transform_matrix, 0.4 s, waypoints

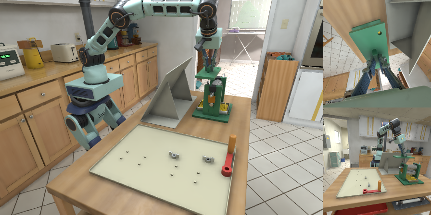R 671 74 269, 0 49 -87, -100 2 1, 13. Base. Camera 824 -808 487, -38 81 -44, 91 41 -3
matrix: -0.023 -1.000 -0.001 0.671 -0.873 0.019 0.488 0.074 -0.488 0.012 -0.873 0.269; gripper: 0.013
base: 0.000 0.000 0.000

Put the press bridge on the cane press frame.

matrix: -0.022 -1.000 0.001 0.670 -0.872 0.020 0.489 0.074 -0.489 0.010 -0.872 0.273; gripper: 0.007
base: 0.002 0.037 -0.003
